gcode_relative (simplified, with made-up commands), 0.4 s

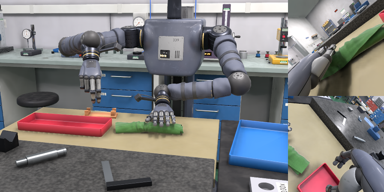R 630 -159 929, 0 0 -100, 91 40 0, 50, tips 15 14 124, 23 79 125, 6 80 125, -10 40 66, -21 39 60. L 560 56 780, 49 13 -86, -83 -21 -51, 30, tips 55 -104 74, 27 -143 97, 5 -153 102, -18 -144 98, -40 -122 85. Base. Camera 1682 349 1238, -92 -29 -26, -29 96 -1

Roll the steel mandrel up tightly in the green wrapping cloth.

T1 G91 G1 X0.2 Y-0.3 Z0.7
T2 G91 G1 X36.4 Y4.5 Z-11.8 A0.0 B0.1 C0.4 S29.6
